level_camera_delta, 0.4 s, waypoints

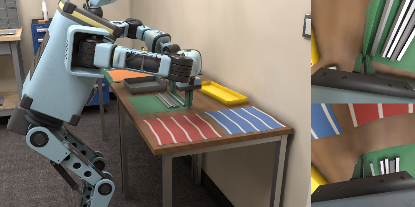R 151 580 1615, 4 100 2, -95 4 -30, 5. L 87 580 1830, 4 100 1, -95 4 -30, 8. Base. Camera 1381, 0 34 94, 100 1 0

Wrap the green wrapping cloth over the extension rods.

R491487497504500488495 L490487497504500488501 B501499500
